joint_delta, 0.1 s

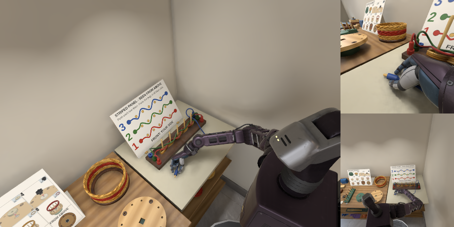R joints 22 45 -43 92 88 -37 5, 461 -108 11, -20 64 -74, 95 30 1, 10, tips 14 23 105, 13 56 106, 5 37 62, -8 34 56, -18 33 50. Torso joints 652. Base. Camera 155 301 908, 43 -59 -68, -84 -53 -8

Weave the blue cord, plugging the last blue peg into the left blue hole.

R499499499498499499500493t499505500i500493500m500500500r500500499l500500500 B500500500
